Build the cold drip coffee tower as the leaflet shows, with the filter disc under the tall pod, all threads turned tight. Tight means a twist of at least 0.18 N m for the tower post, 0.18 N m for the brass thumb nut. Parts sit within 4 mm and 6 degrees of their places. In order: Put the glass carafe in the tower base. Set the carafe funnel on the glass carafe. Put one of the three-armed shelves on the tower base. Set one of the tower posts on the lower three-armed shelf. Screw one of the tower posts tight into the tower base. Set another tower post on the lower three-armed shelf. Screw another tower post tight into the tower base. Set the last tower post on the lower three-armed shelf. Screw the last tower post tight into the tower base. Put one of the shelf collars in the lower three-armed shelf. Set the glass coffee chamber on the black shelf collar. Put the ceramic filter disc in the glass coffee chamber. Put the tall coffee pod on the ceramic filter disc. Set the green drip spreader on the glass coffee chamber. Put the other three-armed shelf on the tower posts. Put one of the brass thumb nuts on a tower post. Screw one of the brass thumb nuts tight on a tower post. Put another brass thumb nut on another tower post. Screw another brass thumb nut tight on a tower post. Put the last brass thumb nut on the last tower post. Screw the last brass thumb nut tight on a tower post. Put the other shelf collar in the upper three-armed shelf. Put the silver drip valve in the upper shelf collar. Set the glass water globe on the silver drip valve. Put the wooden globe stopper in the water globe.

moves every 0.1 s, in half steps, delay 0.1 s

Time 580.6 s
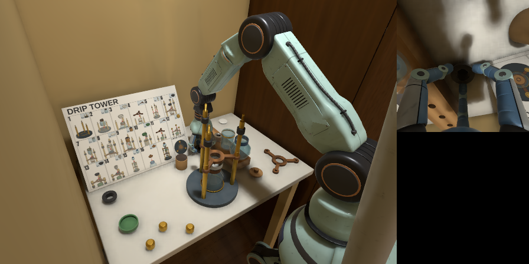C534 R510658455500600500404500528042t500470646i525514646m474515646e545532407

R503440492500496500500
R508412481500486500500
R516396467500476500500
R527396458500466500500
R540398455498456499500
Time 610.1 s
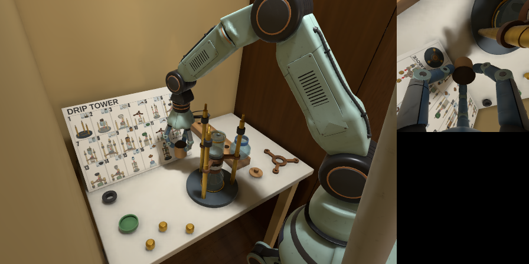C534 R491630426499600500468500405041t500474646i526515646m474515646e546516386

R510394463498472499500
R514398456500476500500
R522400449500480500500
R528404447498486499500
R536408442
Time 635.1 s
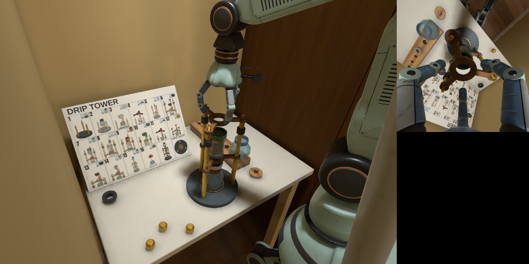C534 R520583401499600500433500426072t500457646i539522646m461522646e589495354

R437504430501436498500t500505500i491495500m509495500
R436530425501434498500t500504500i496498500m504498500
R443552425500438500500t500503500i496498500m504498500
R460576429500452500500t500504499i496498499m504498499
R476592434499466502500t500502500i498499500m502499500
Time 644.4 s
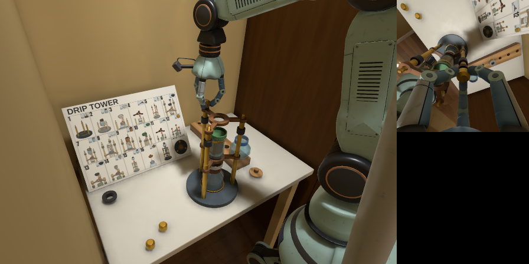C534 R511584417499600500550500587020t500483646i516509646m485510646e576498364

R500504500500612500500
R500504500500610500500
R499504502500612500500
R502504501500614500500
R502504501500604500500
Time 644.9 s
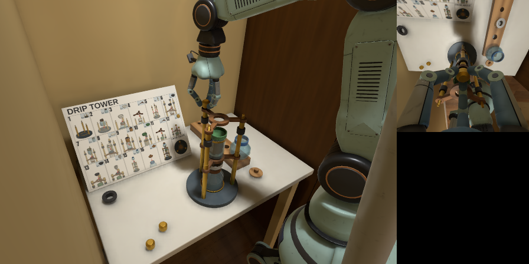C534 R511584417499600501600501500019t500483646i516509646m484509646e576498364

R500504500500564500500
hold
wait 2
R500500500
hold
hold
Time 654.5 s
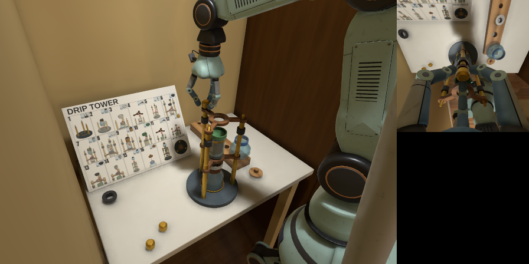C534 R511584417499600500599501516029t500478646i519512647m481511647e576498364

R500500500500386500500m499501500
R500500500500384500500
R500500500500384500500
R500500500500386500500
R500500500500384500500
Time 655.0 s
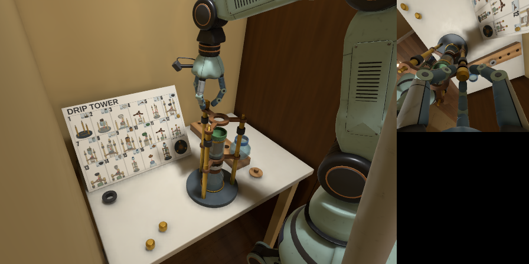C534 R511584417500600500531500595031t500477646i520512647m480512647e576498365

R500500500500384500500
R500500500500386500500
R500500500500386500500
R500500500500386500500
R500500500500386500500
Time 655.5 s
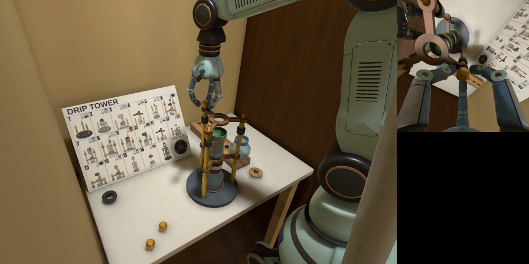C534 R511584417499600500430499571031t500477646i520512647m480512647e576498364

R500500500500384500500
R500500500500384500500
R500500500500384500500
R500500500500386500500
R500500500500386500500
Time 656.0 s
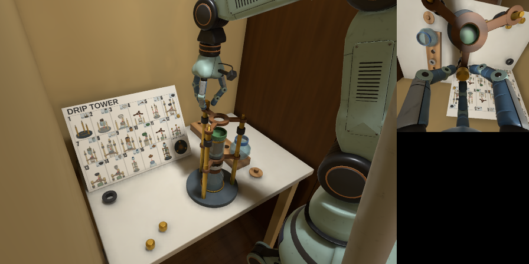C534 R511584417499600500409499459031t500477646i520512647m480512647e576498364

R500500500501386498500
R500500500501384498500
R500500500500384500500
R500500500500384500500
R500500500500386500500
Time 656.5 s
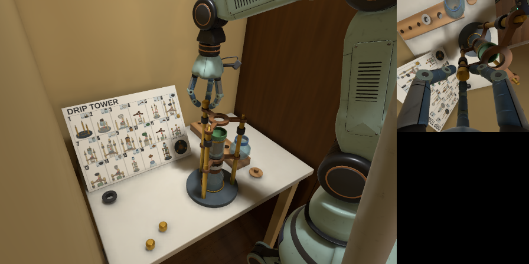C534 R511584417499600500484500401031t500477646i520512647m480512647e576498365

R500500500500386500500
R500500500500394500500
R500500500500432500500
hold
hold
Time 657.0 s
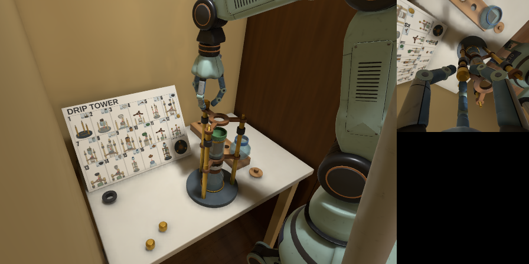C534 R511584417500600500563500422031t500477646i520512647m480512647e576498365

hold
hold
hold
R500502500
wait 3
R500500500500504500500t500504501i495497500m505497500
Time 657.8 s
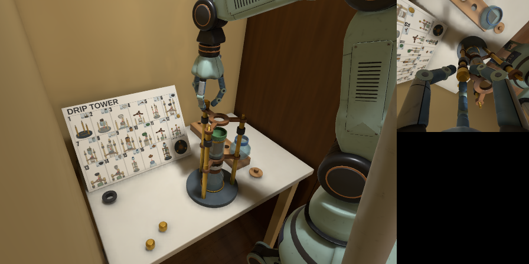C534 R511584418500600500563500422031t500477646i520512647m480512647e576498365

R500500500500508500500
R500500500500514500500t500505500i495497500m505497500
R500500500500520500500t500506499i499499499m501499499
R500500500500532500500t500502499i497499499m503499499
R500500500500546500500t500506497i491496496m509495496
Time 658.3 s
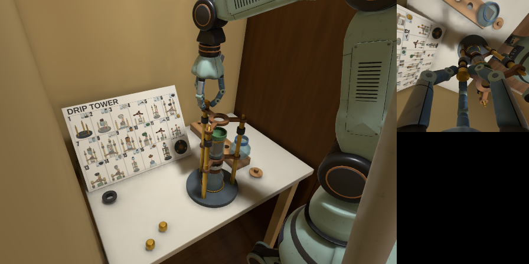C534 R511584418500600500552500414023t500481647i517509647m483510647e576498365

R501500498500574500500t500510495i484492492m515491492
R500500500500600500500t500513494i481491490m517488490
R500500500500610500500t500513494
R500500500500612500500m516489491
R500498500500612500500
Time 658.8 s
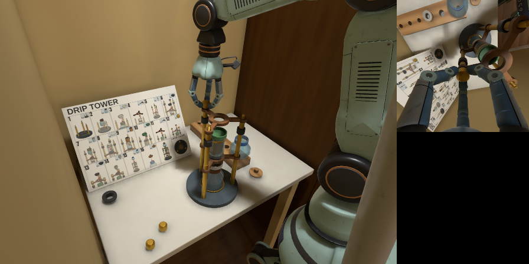C534 R511584417499600500461500408020t500482646i516508647m485509646e576498365

R500498500500612500500
R500500500500612500500
R500500500500612500500
R500500500500614500500
R500500500500612500500
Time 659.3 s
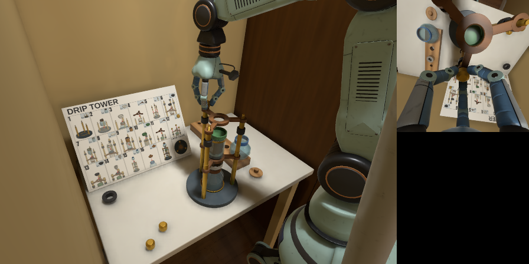C534 R511584417499600500402499480020t500482646i516508647m485509646e576498364

R500498500500612500500
R500500500500612500500
R500500500500612500500
R500498500500612500500i481493491
R500500500499614502500
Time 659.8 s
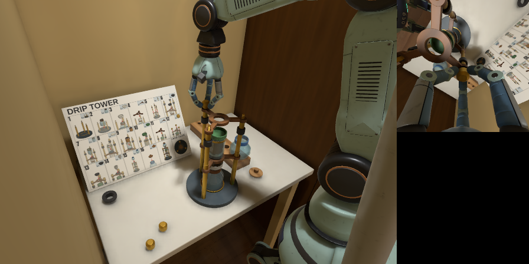C534 R511584417500600500435500576020t500482646i516508647m485509647e576498365

R500500500499614502500
R500498500500614500500
R500500500500612500500
R500500500500612500500
R500500500500614500500
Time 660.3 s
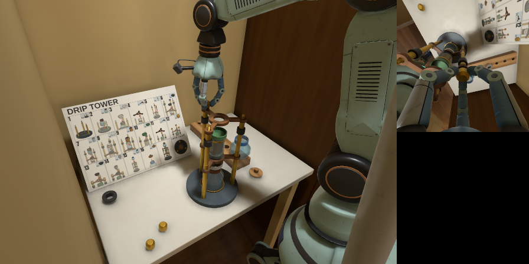C534 R511585417499600500536500593020t500482646i515509647m484509647e576498364

R500500500500614500500
R500500500500614500500
R500500500500612500500
R500500500500612500500
R500500500500612500500
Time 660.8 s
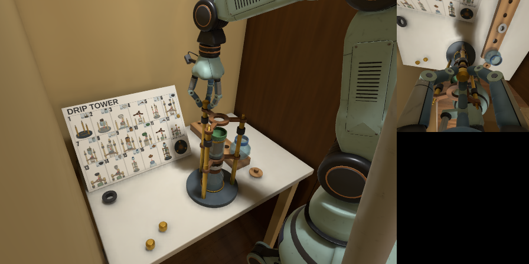C534 R511585417499600500599501512020t500482646i515509647m484509647e576498364

R500500500500604500500
R500500500500566500500
R500500500500522500500
hold
hold
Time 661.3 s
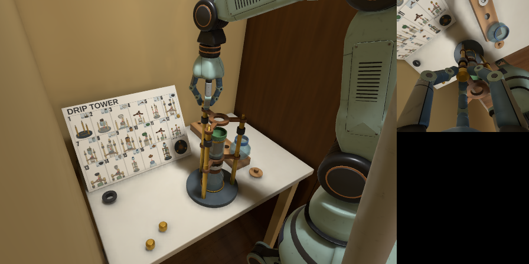C534 R511585417499600500588501453020t500482646i515509647m484509647e576498364

R500498500500496500500t500507498i491496496m509495496
R500498500500490500500t500501500i499500500m501500500
R500500500500476500500t500498500i502501500m498501500
R500500500500460500500t500496500i503502500m497502500
R500500500500432500500t500496499i504502499m497502499
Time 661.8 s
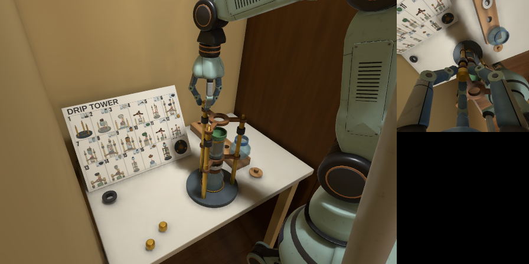C534 R511584418499600500594501465024t500480647i517510647m482509647e576498364

R500500500500404500500
R500500500500392500500
R500500500500388500500t500499500m499501500
R500500500500390500500
R500500500500390500500
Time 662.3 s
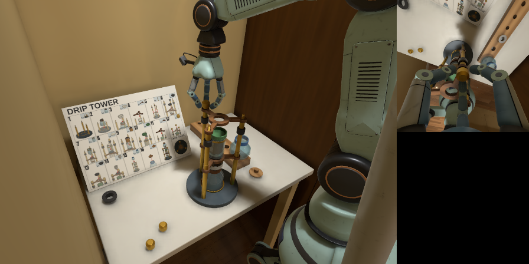C534 R511584417499600500584500554031t500477646i520512646m480511646e576498364

R500500500500388500500
R500500500500388500500
R500500500500388500500
R500500500500390500500
R500500500500390500500
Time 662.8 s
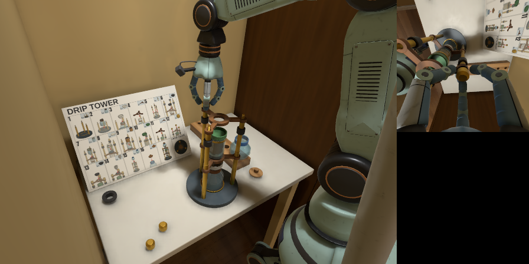C534 R511584417499600500494500600031t500477646i520512646m479512647e576498364

R500500500500388500500
R500500500500390500500
R500500500500390500500
R500500500500388500500
R500500500500388500500
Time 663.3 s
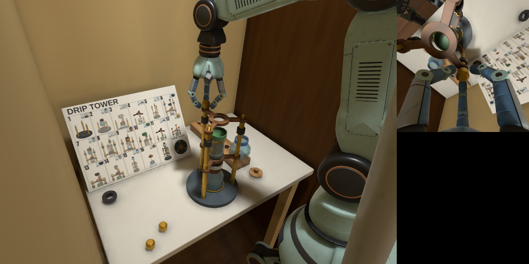C534 R511584417499600500410499544031t500477646i520512646m479512647e576498364

R500500500500390500500
R500500500501390498500
R500500500501388498500
R500500500500396500500
R500500500500438500500
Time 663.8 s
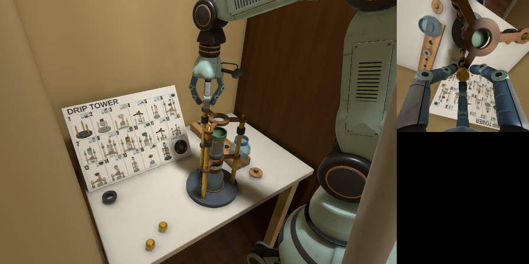C534 R511584417499600500423500437031t500477646i520512646m479512647e576498364

R500500500500478500500
hold
R500500500500500500500
hold
Rt500504500i496498500m504498500
R500500500500504500500
R500500500500510500500t500504500i496498500m504498500
